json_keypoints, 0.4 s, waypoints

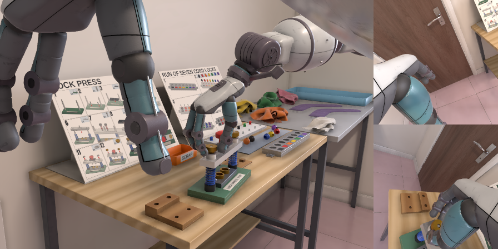R 708 -99 137, 1 -1 -100, 71 70 0, 28, tips 23 34 153, 34 83 155, 10 81 154. L 598 428 307, 0 0 -100, -100 0 0, 119, tips 22 14 152, 30 -130 154, 6 -130 154. Base. Camera 396 625 387, 45 -86 -24, -88 -47 2
{"right": {"points": [707.1, -97.9, 256.8, 691.1, -116.0, 136.9, 725.0, -82.3, 136.8], "thumb": [22.9, 33.8, 153.0], "index": [34.4, 82.7, 154.6], "middle": [9.5, 81.2, 153.7]}, "left": {"points": [598.2, 428.0, 426.8, 528.6, 427.9, 306.8, 667.6, 428.1, 306.8], "thumb": [21.5, 13.6, 151.9], "index": [29.9, -129.6, 153.6], "middle": [5.8, -130.2, 154.5]}, "base": [0.0, 0.0, 0.000]}

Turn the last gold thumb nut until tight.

{"right": {"points": [709.5, -99.5, 257.0, 703.8, -122.7, 137.0, 714.0, -76.7, 136.9], "thumb": [22.8, 34.2, 153.0], "index": [34.4, 82.6, 154.6], "middle": [9.9, 80.8, 153.8]}, "left": {"points": [598.3, 428.3, 426.3, 528.6, 428.2, 306.4, 667.6, 428.3, 306.2]}}
